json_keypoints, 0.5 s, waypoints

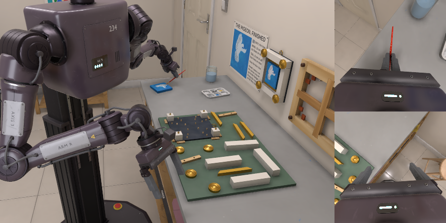R 439 -95 145, 50 0 -87, 0 -100 0, 110. L -117 821 58, 14 56 -82, 97 -25 0, 5. Base. Camera 792 -640 725, -49 73 -47, 83 56 1
{"right": {"points": [379.8, -94.9, 249.2, 439.5, -29.9, 145.1, 439.1, -159.9, 144.9]}, "left": {"points": [-134.1, 754.1, 156.5, -105.5, 817.9, 58.1, -129.2, 824.0, 58.2]}, "base": [0.0, 0.0, 0.000]}

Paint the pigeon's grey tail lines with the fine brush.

{"right": {"points": [380.2, -94.7, 249.1, 439.9, -29.7, 145.0, 439.5, -159.7, 144.8]}, "left": {"points": [-131.2, 761.8, 161.2, -101.7, 825.3, 62.8, -127.6, 831.9, 63.0]}, "base": [-0.1, -0.1, 0.000]}
